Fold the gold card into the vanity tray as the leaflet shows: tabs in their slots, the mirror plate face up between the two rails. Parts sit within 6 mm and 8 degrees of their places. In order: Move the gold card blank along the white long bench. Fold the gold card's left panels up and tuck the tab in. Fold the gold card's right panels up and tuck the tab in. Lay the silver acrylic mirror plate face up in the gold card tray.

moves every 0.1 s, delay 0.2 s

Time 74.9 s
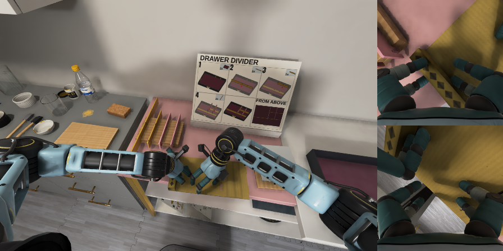C549 R514648309471593479576536554065t519459625i519541625m481540625r481460625e588596271 L490650328526586543565517426040t519528613i519472612m481472612r481528612e404580294 E510549

L501502501498502502500m500500498
L502503501
L502503500498501501500i500499501r500500499
L502504500498500501500
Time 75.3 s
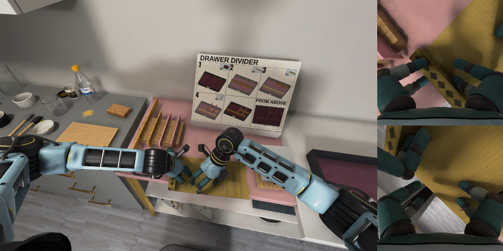C549 R514648309471593480576536554065t519459625i519541625m481540625r481460625e588596271 L490650329525588541563517424040t519528613i519472612m481472612r481529613e405580295 E510549

Ri500509502 Lr500499499
Lm500499499
Lr500499499
Rm500515500
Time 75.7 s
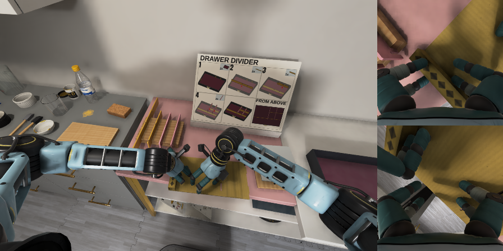C549 R514648310471593480576536554065t519459625i519541625m481541625r481460625e588596271 L490650329524588540563517424040t519528613i519472612m481473612r481529613e405580295 E510549

hold
R501510498t500503496i500500495m500503495r500505494 L502503500i500498502
R501503498t500514486i500487487m500488487r500514486 L501501499m500498500
R501494498497500503500i500486487m500487487e500503497 L500500499r500499498
R502483499498502503500t500510489i500487489m500487489r500510489 L493499500
R503479500499505501500t500507495i500490493m500490493r500508494 L484499501r500499498
